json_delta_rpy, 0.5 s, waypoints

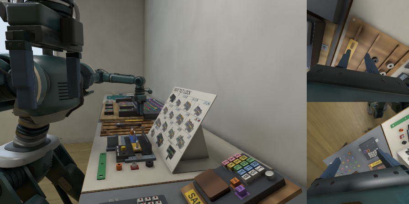R 334 -448 298, 0 0 -100, 0 100 0, 110. L 318 501 77, 1 2 -100, 51 -86 -1, 43. Base. Camera 518 -736 332, -9 99 -15, 100 9 1

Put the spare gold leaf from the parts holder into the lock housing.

{"right": {"position": {"x": 0.1, "y": 0.1, "z": 0.4}, "rotation": {"roll": 0.0, "pitch": 0.1, "yaw": 0.0}}, "left": {"position": {"x": -43.1, "y": 10.1, "z": -26.0}, "rotation": {"roll": -0.2, "pitch": 0.6, "yaw": -12.5}}}
